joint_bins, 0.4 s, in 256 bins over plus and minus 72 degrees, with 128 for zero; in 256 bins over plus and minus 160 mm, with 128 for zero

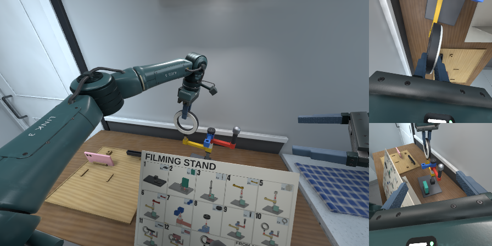R joints 29 45 11 126 -83 82 -26, 417 -206 351, 47 80 -37, 88 -42 21, 110. L joints 105 12 -94 56 -86 103 -59, 583 121 277, 4 17 -98, -98 20 0, 18. Torso joints 491. Base. Camera 117 20 531, 83 19 -53, 22 -97 0

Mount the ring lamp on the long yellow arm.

128 128 128 128 128 128 128 255 126 129 127 130 127 126 129 0 128 128 128 128
